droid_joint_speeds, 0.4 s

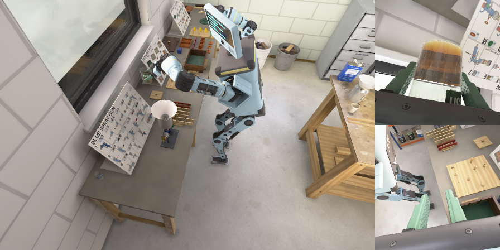R joints 115 111 -66 117 -33 95 -64, 262 -410 1166, 9 73 -67, 99 -11 1, 30. L joints 140 24 -114 94 59 -72 -87, 669 153 1123, 77 22 -60, -27 96 0, 74. Torso joints 438. Base. Camera 152 1244 2079, 12 -60 -79, -98 -20 1

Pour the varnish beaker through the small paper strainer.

[0.00, 0.00, -0.01, 0.00, -0.01, -0.01, -0.01, 0.73, 0.30, 0.41, 0.20, 0.10, 0.45, 0.40, -1.00, 0.38, 0.003, 0.000, 0.000, 0.000]
